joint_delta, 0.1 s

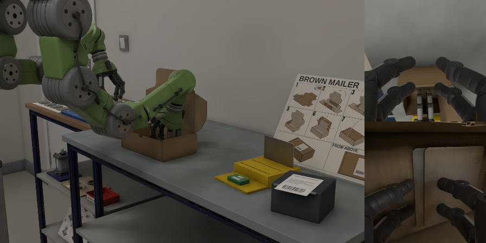R joints -11 6 32 71 157 130 59, 521 -7 24, -1 41 -91, -3 91 41, 26, tips 19 -20 145, 18 22 146, -18 22 147, -18 -22 145. L joints 23 -10 84 42 97 -161 -120, 502 275 154, 9 -38 -92, 100 3 9, 23, tips 19 20 146, 18 -20 146, -18 -20 146, -18 20 146. Torso joints 758. Base. Camera -387 -1193 462, 63 74 -23, 76 -64 -1

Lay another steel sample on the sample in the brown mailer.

R514494505502494509481495t500501500i500493498m500494498r500505499 L500501500499500500500500t500500500i500500500m500500500r500500500 B500500500
